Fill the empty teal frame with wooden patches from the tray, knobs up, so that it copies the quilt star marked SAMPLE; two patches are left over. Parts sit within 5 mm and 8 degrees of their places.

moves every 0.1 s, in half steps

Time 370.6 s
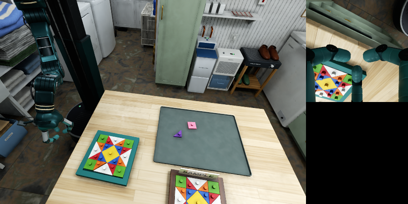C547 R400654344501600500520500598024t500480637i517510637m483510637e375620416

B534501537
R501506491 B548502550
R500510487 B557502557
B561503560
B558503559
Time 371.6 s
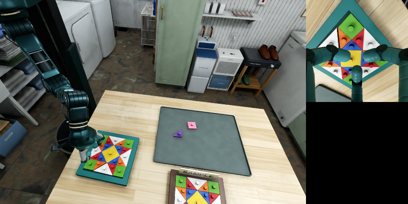C547 R438655325500600501491499600024t500480637i517510637m483510637e393620388

R498494505
R498498501
hold
hold
hold
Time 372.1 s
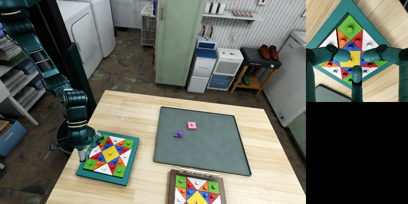C547 R437655325500600500491500600024t500480637i517510637m483510637e393620388

hold
hold
hold
R504516500
R508532503
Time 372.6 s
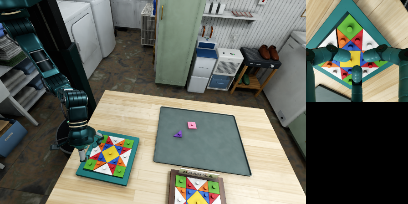C547 R437657325500600500492500600024t500480637i517510637m483510637e393620388

R507554506
R503566503
R501566502
R500554500500498500500
R500538500
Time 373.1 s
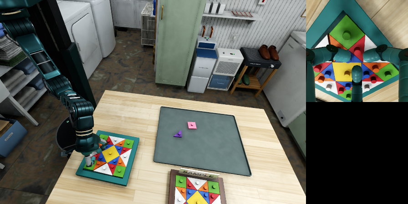C547 R438671326500600501491499600024t500480637i517510637m483510637e391625390

R500530500
R500520500
R500516500
R500512500
R500510500
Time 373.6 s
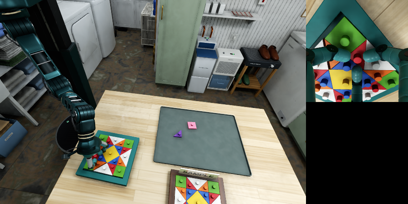C547 R438676326500600500491500600024t500480637i517510637m483510637e391626390

hold
hold
hold
Rt500506500i496497500m505497500
hold
Ri495497500
